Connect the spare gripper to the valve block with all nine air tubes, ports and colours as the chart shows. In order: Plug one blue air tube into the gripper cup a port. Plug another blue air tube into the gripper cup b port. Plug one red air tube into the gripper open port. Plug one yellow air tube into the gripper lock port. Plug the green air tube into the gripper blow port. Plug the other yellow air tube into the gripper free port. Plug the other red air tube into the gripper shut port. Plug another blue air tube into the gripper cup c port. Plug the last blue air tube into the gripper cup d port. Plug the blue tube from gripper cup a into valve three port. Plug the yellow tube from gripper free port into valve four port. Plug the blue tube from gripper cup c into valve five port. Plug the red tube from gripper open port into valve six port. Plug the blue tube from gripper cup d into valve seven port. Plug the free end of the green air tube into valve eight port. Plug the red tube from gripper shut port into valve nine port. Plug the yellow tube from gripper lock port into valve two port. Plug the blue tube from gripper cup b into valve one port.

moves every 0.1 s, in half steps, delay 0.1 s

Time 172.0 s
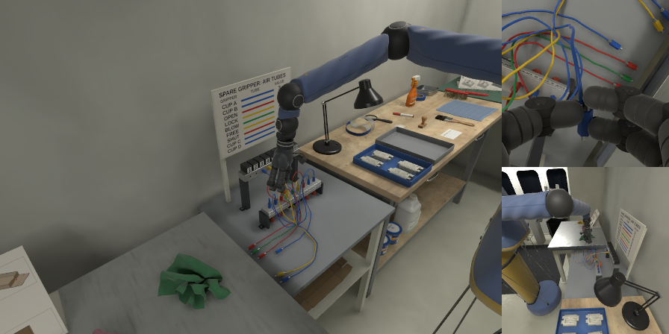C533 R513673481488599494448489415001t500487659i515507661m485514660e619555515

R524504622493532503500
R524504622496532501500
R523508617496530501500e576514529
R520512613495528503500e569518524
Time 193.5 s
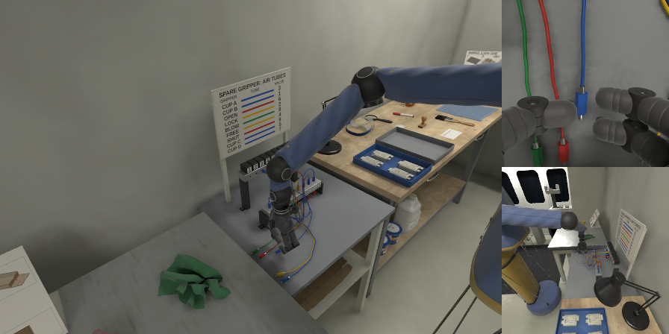C533 R510726450499600500554500416015t500481659i515518660m485518660e588585493

R500536502500498500500
R500536502
R500526502
R500520498
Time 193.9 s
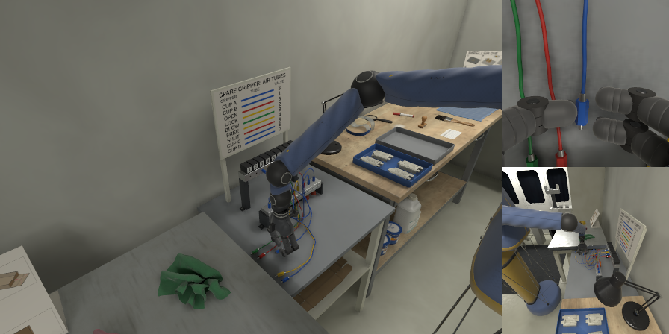C533 R510732451500600500555500417015t500481659i515518660m485518660e588589492

R501518496
R498510498
hold
hold
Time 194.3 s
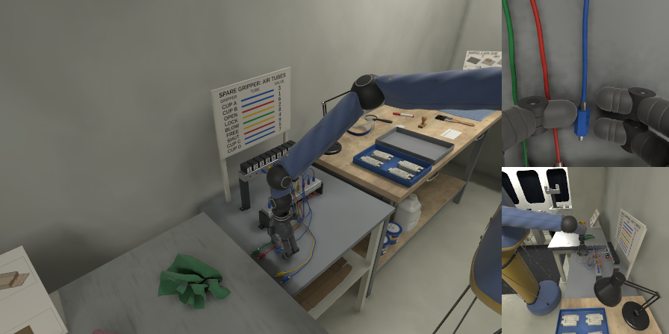C533 R510735451500600500555500417015t500481659i515518660m485518660e588591491

hold
Rt500505500i500495500m500495500
hold
Ri500495500m500495500
Rt500504500i500495500m500495500
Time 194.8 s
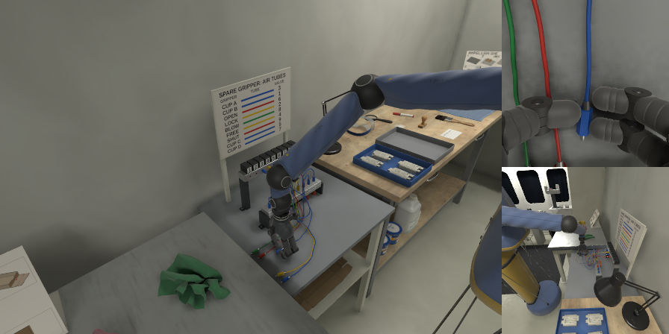C533 R510735451499600500555500417006t500485659i515514660m485514660e588591491

Ri500495500m500498500
Rt500498500i500495500m500500499
Ri500495499
Ri500494499m500500499
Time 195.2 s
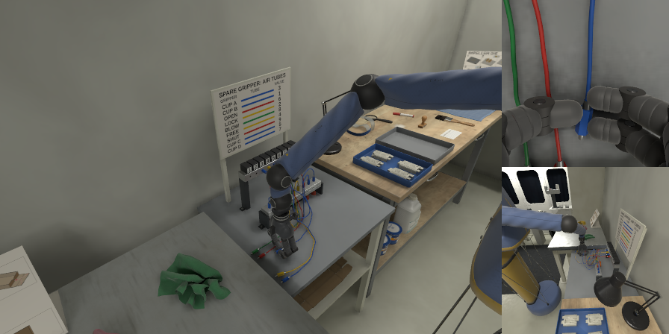C533 R510735451499600500555500417004t500485659i515509660m485513660e588591491

Ri500495500
Ri500495500
Rt500503499i500499499m500498500
Rt500505498i500498498m500497499
